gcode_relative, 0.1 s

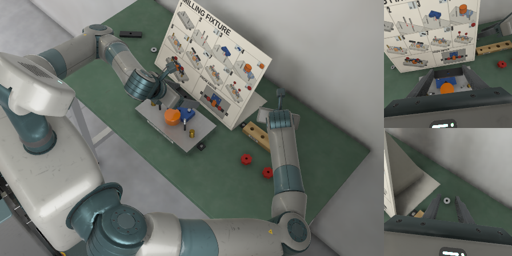R 787 -82 896, 53 40 -75, 60 -80 0, 45. L 541 120 992, 66 3 -75, 4 -100 0, 90. Camera 3 -549 2124, 35 41 -84, 78 -63 2

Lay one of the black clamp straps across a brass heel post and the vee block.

T1 G91 G1 X0.0 Y0.1 Z0.0
T2 G91 G1 X-9.9 Y-9.5 Z1.2 A0.0 B0.0 C0.9 S79.6
